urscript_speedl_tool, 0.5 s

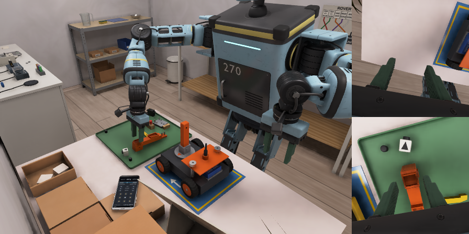R -184 643 909, -8 99 -8, -65 1 76, 46. L 286 465 562, 0 100 -1, -66 1 75, 55. Base. Camera 1517, -1 51 86, 100 2 0

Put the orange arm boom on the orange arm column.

speedl(in_tool([0.002, 0.001, 0.060, -0.01, 0.02, 0.00]), a=5) # right
rq_move(148) # right
speedl(in_tool([0.000, 0.000, 0.000, 0.00, 0.00, 0.00]), a=5) # left
rq_move(129) # left
set_base([0.000, 0.000, 0.000])
